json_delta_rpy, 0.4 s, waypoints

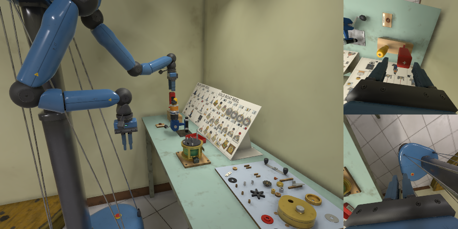R 187 -189 131, 0 0 -100, -100 4 0, 14. L 573 453 256, 0 0 -100, 0 100 0, 66. Base. Camera 166 -1036 527, 25 92 -30, 96 -27 -3

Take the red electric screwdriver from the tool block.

{"right": {"position": {"x": 0.0, "y": -0.2, "z": 0.2}}, "left": {"position": {"x": 0.8, "y": 6.4, "z": -2.9}, "rotation": {"roll": 0.2, "pitch": -0.1, "yaw": 0.0}}, "base": {"forward": 0.0, "left": 0.6, "turn_left": 0.0}}
